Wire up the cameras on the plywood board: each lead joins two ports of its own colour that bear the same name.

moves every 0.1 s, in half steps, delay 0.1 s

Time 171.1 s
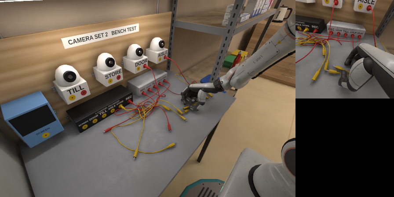C539 R556637399463590477449500586010t525545654i524591657m509561606r486557594l470556585e601500325

R504506485t499485503
R507506485t498487503
R507506485
R507506485t497491502
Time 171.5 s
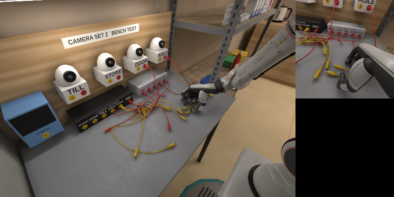C539 R557637398463590477449500586022t526535655i524597656m509561606r486557594l470556585e601499324

R507506485t496492502
R507506485
R506500487t496494503
R503492490502498501500t496494503
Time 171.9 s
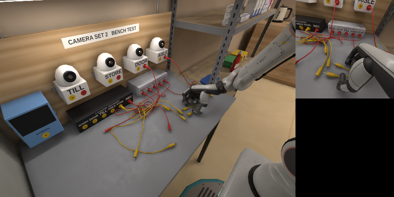C539 R558637396463590477449501586024t525534654i524597656m509561606r486557594l470556585e602499322

R495482496t496495502
R487476503t497498501
R485476506t501504499
R485484509t503507498
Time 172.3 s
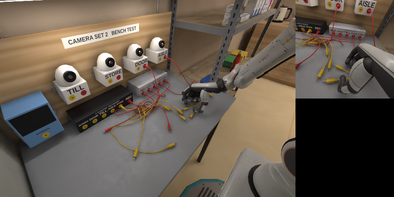C539 R557633396463590478448500586029t521529657i524597656m509561606r486557594l470556585e602498319

R489492507
R496496502
hold
hold
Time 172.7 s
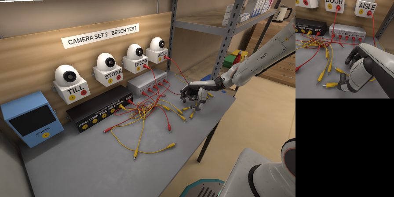C539 R555631397463590478448500586022t524536655i524597656m509561606r486557594l470556585e601497319

hold
hold
R498500499
R498502499
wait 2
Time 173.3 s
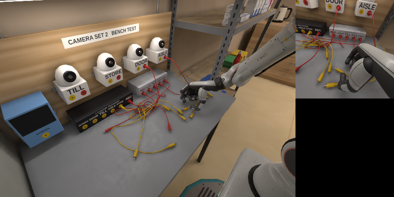C539 R555632397462590478448500586022t524536655i524597656m509561606r486557594l470556585e601497319

R492504488500510500500
R485510477500518500500t500504500i500496501
R488518480500514500500
R498520493t501504500i501495500
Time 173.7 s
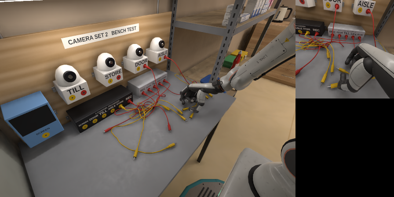C539 R553633395461590480454500589021t524537655i524596656m509561606r486557594l470556585e600497316

R501520498t501503500i501496500
R501516498
R501510498t500502500
R500508497t499499500i500498499
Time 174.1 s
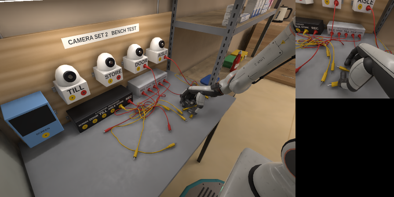C539 R553637394460590480456500590012t525542654i525590657m509561606r486557594l470556585e600497319

R498506496t500503498i501494497m500500497r500500497l501500498
Rt500508497i501490496m500499495r500500496l501501496
Rt499500501i499502501m500500501r500500501l500500501
hold
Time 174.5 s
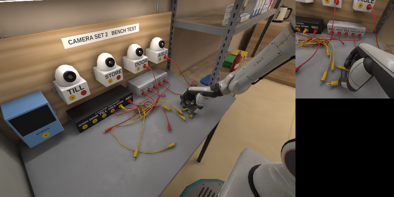C539 R553637394461590480456501590003t525547652i526583654m509561602r486557591l470556582e600498320

Rt499495503
Rt499496502
Ri500503501
hold
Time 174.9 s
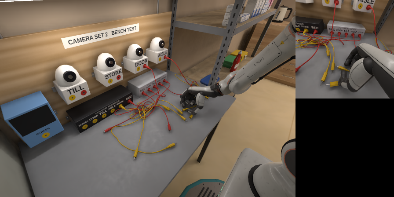C539 R553637394460590481456500590009t525544654i525589656m509561606r486557594l469556585e600498319

Rt498497502
hold
Ri499502502
R494504495t498497502
R488504493i499501501
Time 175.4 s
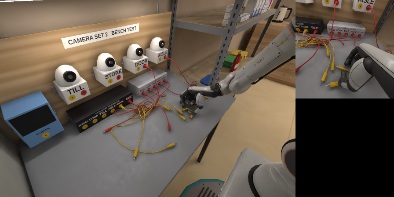C539 R553637394460590481456500590011t525544655i525590656m509561606r486557594l469556585e600498319

R489504491
Rt500497501
hold
Rt501497501
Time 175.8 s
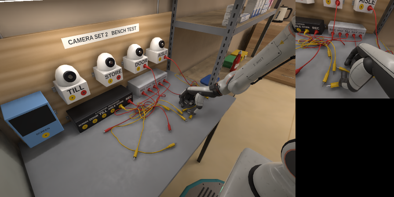C539 R551637393461590481456500590011t523543655i524591657m509561606r486557594l469556585e599497319

hold
hold
Rt500499501i499500500
hold
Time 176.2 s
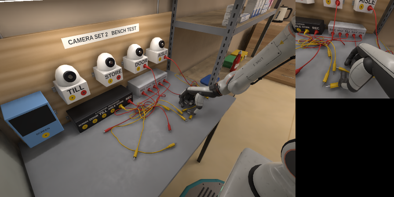C539 R551637393460590481456500590013t524542655i524590657m509561606r486557594l469556585e599497319

hold
hold
Rt500500501
hold
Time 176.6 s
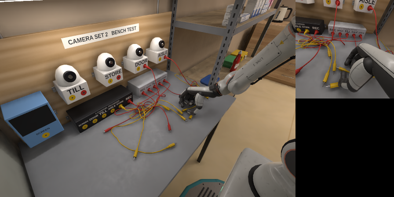C539 R551637393460590481456500590012t524542655i525590657m509561606r486557594l469556585e599497319

Ri500499501
hold
Ri500499500
hold
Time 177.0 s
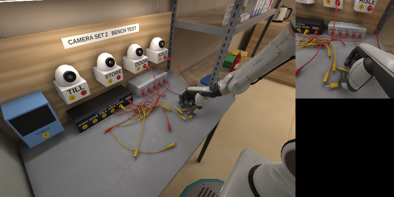C539 R551637393460590481456500590012t524543655i525590657m509561606r486557594l469556585e599497319

hold
Rt500501500
hold
hold
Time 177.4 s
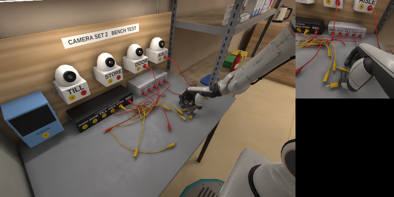C539 R551637393460590481456500590011t524543655i525590657m509561605r486557594l469556585e599497319

hold
hold
R497504495t500502500i500498500
R494502492t500504500i501495500
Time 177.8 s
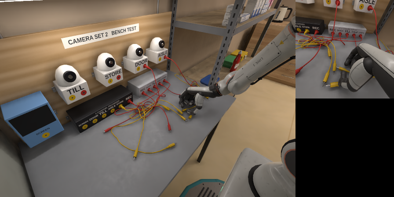C539 R551637393460590481456500590010t525544655i525589656m509561605r486557594l469556585e599497319

Rt500504500
Rt500503500i501495500
R500502497t499503500i500495500
Ri500495500
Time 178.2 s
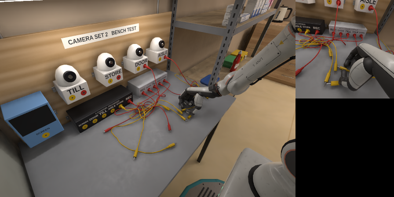C539 R550637392460590481456500590003t525548655i526583657m509561605r486557594l469556585e599497318

R500502497t499503500i500495500
Rt500504500i501495500
Rt500505498i501495497m500501499r500500499l501500499
Rt502515493i503485492m500500496r500500496l501500497
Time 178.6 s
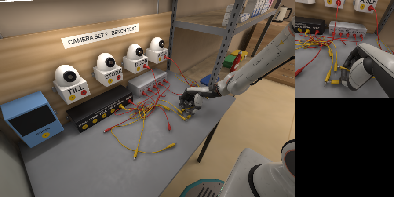C539 R550637392460590481456500590000t525550655i526579657m509561605r486557594l469556585e599497318

Rt503525487i505477485m500499495l501501496
Rt503526486i505476484m500500495r500500496l501501496
Ri505476484m500500495r500500496l501501496
Rm500500496r500500496
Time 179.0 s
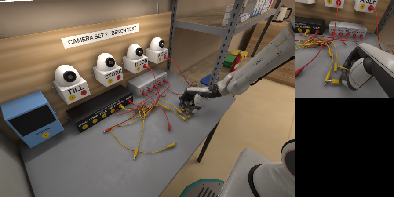C539 R550637392460590481456500590000t525552654i526578656m509561599r486557589l470557580e599497318

Rm500500496r500501496l500501497
Rm500500496r500501496l500501497
R502494501m500500496r500501496l500501497
R502484504m500501496r500501496l500501497
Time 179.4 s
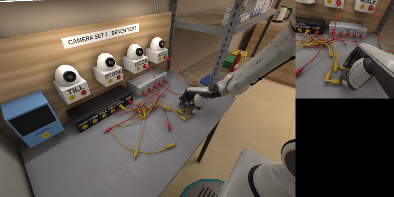C539 R550637392460590481456500590000t525552654i526578656m510561594r486558584l470558576e599497318

R501466511l500501497
R502448520t503522488i504479487m500501497r499501497l500501497
R501438524t502517491i503483490m500501497r499502498l500501498
R501436524t503519490i504481489m500502498
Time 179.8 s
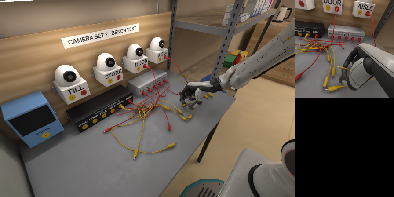C539 R550628396460590481456500590000t524552654i527578657m510563589r486559579l469559572e599496314

R503456515t502518491i501483490r500502499
R502482507t502514493i500486492m500501499r500502499
R500498500t503517491i503484490m499500500
Rt503520490i504482489m500500501r499501500
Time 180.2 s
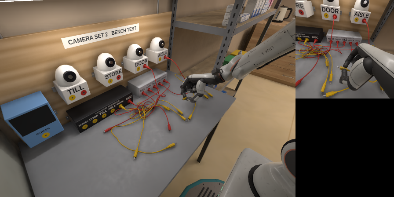C539 R551621398460590481456500590000t524552655i526577657m509565588r486561578l469560571e600494309

Rt504523487i504479486l500500501
Rt504524486i502477485
Rt505526485i506476484
hold
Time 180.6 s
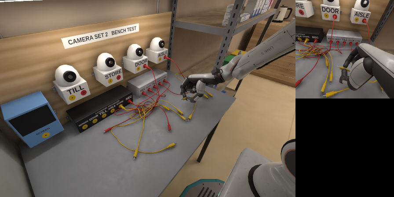C539 R551621398460590481456500590000t524552654i526577657m510565589r485561579l468560572e600494309

hold
hold
R500498500
R499488502503500500500
R499476504506500499500
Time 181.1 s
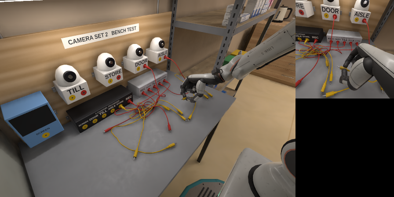C539 R551621398460590481456500590000t524552654i526577657m510565589r485561579l468560572e600494309

R500466510508506499500
R498460519511514496500
R496456527514524496500
R493454533514530496500
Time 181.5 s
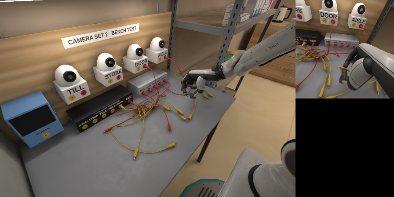C539 R550614401461591488461495592000t525552654i526577657m510565589r485561579l468560572e600493302

R492458535513534497500
R490460538511534499500
R490466538508536499500
R490466538507536501500
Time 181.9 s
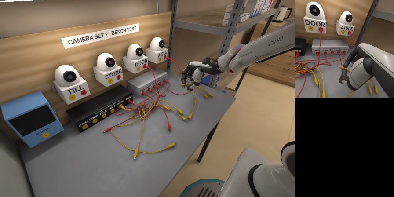C539 R549605410462592506484487598000t525552654i526577657m510565589r485561579l468560572e600492293

R488468537507536501500
R487470538507536501500
R485472537506536502500
R484472539505536504500
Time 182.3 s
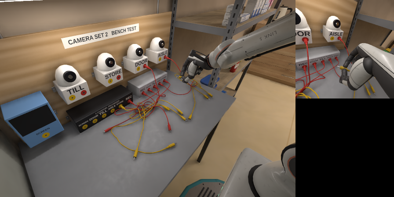C539 R546599420464591520511483598000t525552654i526577657m510565589r485561579l468560572e600492293

R481476539503536503500
R477480541503536503500
R473482540503536503500
R469484542503536503500
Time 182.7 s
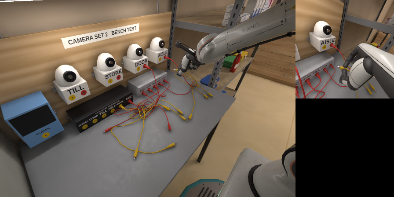C539 R543594428468590530535481592000t525552654i526577657m510565589r485561579l468560572e596493298

R465488543503534503500
R459490547505534504500
R452494549505530504500
R451498548505524504500
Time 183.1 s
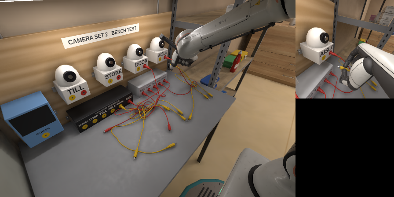C539 R535591439476588541561481577000t525552654i526578657m510565589r485561579l468560572e587496309

R467500530503514503500
hold
hold
Rt504522488i505478486l501500500
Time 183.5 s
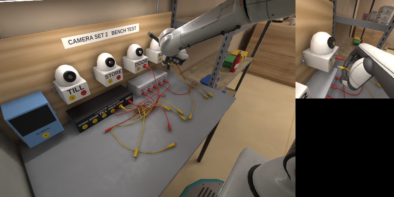C539 R528591446480587545571481568000t525552654i526578657m510565589r485561579l468560572e579500317

Rt503518491i504482489m500501498r500501498l500500498
Rt502514493i503486492m500501497l500501498
R503496500t502512494i503488493m500500499r500501499l501500499
Rm500499501l501499501
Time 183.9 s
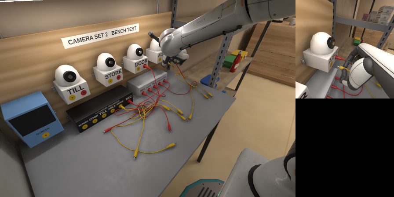C539 R529591446479587545570481569000t525552655i526578657m510565587r485562577l468561570e579500317

hold
Rm500499501r500499501
hold
hold
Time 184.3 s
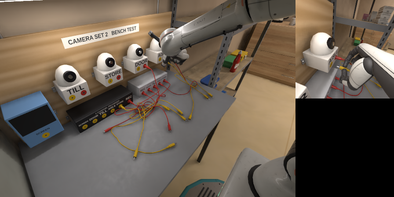C539 R529591446479587545570481569000t525552655i528578657m510564588r486562578l468560571e579500317

hold
R495494506497506495500
R488492511492510491500
R484494513489510491500t503515493i501485491m500500501l501500501
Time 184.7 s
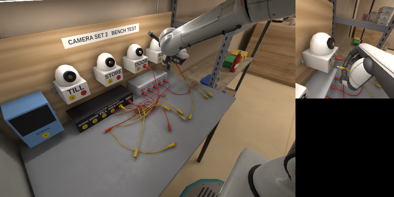C539 R529590446480587545571481568000t525552655i528578657m510564588r486561579l468560571e578500318

R484496513491510492500t503517491i502483489
R487496510494506495500t503520489i502481487
R491498508t504523487i505479486
R492496506t504525486i505477484
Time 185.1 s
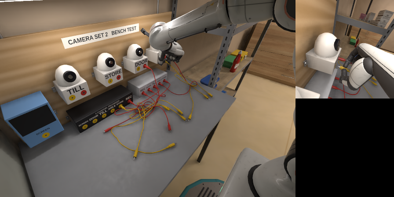C539 R525590449489591539574481564000t525552655i526577657m510564589r486561579l468560572e572505324

R492498506t503521489i504480487m500500499r500501499l501500500
Rt503517491i504484490m500501498r500501498l500501498
Rt503514493i503486492l500501499
Rt504517491i504483490m499500500r499500500
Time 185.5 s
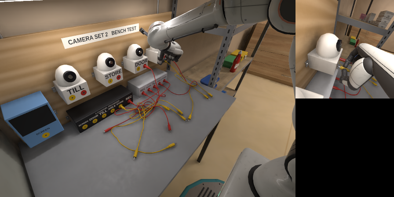C539 R524590450489591539574481564000t524552655i526578657m510564588r486562578l468560571e571506325

Rt504520490i504481488l501499501
Rt504522488i505479486m500500501
Rt504525486i505476484m500500501
Rt505526485i506475483
R495496503
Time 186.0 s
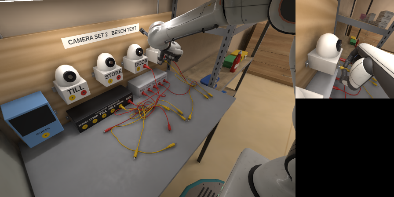C539 R524590450489591539574481564000t525552655i526578657m509564588r485562579l468560571e571506325

R493494502l501500501
hold
hold
R496500505
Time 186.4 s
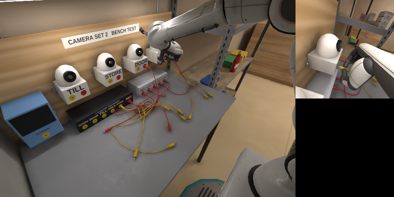C539 R524589450489591539574481564000t524552655i526578657m509564588r485562579l468560572e571506325

R498504506
hold
R495500506
hold
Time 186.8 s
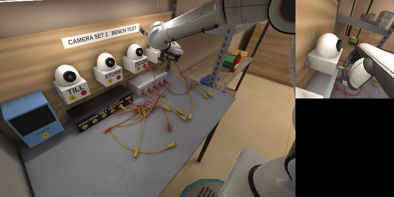C539 R524590451489591540574481564000t524552654i526578657m509564588r485562579l468560572e571506325

R492498504
R492496504
hold
hold
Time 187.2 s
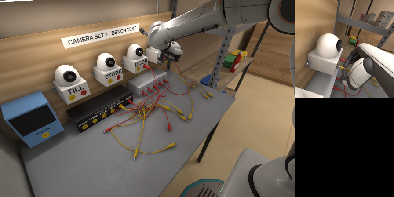C539 R524590451489591539574481564000t524553654i526578657m509564588r485562579l468560572e571506325

hold
R504498495508500506500
R511500486514500514500
R513500487
Rt503524486i505477484
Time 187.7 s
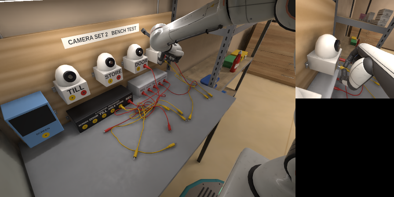C539 R525590450486589543575481564000t525552654i526577657m509564588r485562579l468560572e573504322

R501498498500500500500
R501498498t503521489i504480487l500500499
Rt502517491i503483489m500501498r500501498l500501498
Rt502512494i502487492
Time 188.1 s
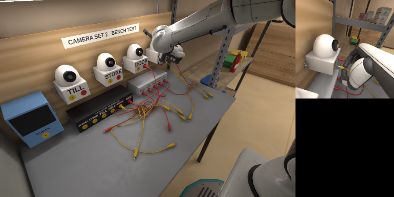C539 R525590449484588545575482563000t525552655i527578657m509564588r485562579l468560572e574503322

Ri501488492m500500499l501500500
R502500501497494497500m500499501r500500501l501499501
R500502503495490493500
R502500504495490493500
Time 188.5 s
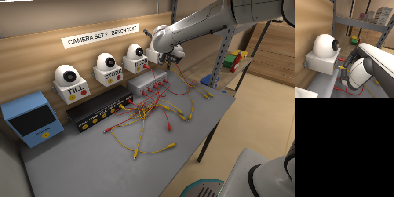C539 R525590449484588545575482564000t525552655i526578657m509565587r485562577l468560570e574503322

R502500504497490495500t502513493i503487492m500500501r500499501l501500501
R500500503t501512494i502488493
R497500503500498500500
R493498505
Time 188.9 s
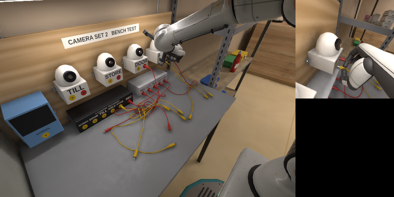C539 R525591450484590541569480570000t525552655i527578657m509564588r486561579l468560572e575503322

R493496505
Rt503513494i503487492
R496498502t503516492i503484490
Rt504518491i504481489
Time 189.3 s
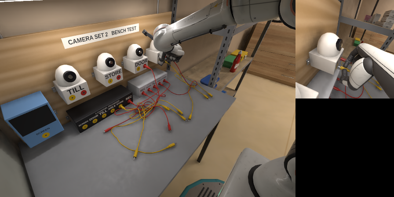C539 R525591451484590541569480570000t524552654i526578657m509564588r486561579l468560572e574504323

Rt503521489i500478486
Rt506524487i499475482
Rt507526485i504475482
Rt506523487i504478484r500501499
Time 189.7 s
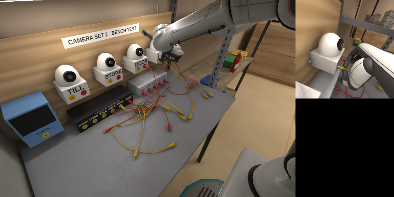C539 R524591451484590541569481570000t523552655i527577657m509564588r486561579l468560572e574504323

Rt506521489i504480486
Rt506523487i505477484
Rt506526485i505475482
hold
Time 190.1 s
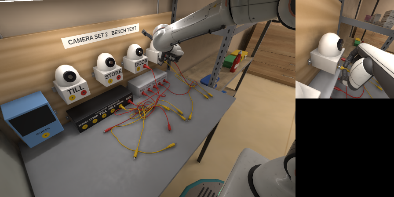C539 R524591451484590541569480570000t523552655i526577657m509564588r486562579l468560572e574504323

hold
Rt507523487i505478484
Rt506521489i504480486
Rt507523487i505478484
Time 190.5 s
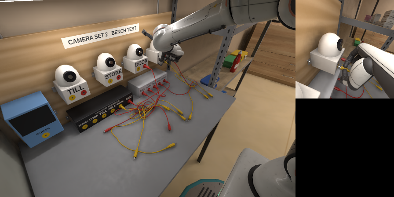C539 R524591451484590541569480570000t523552655i526577657m509564588r486562579l468560572e574504323

Rt507526485i506475482
hold
Ri506476483
R504500501r500499500
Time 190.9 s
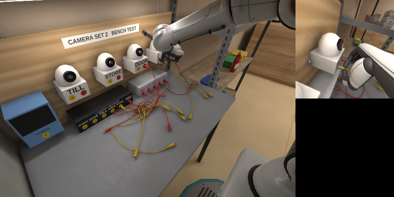C539 R524591451484590541569480570000t524552655i526577657m509564588r486562579l468560572e574504323

R503502503
hold
R499496502
R497492497
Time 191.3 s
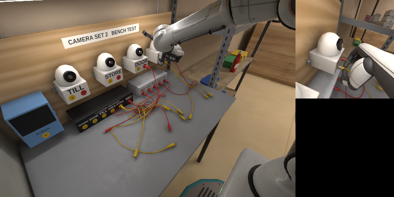C539 R524591452484590541569480570000t524552655i526577657m509564588r486561579l468560572e574504323

R495492496
hold
R497498500
R500500503
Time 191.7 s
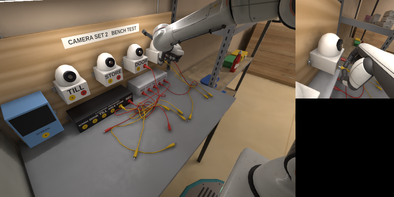C539 R524590451484590541569480570000t524552655i526577657m509564588r486561579l468560572e574504323

hold
hold
R502498501
hold
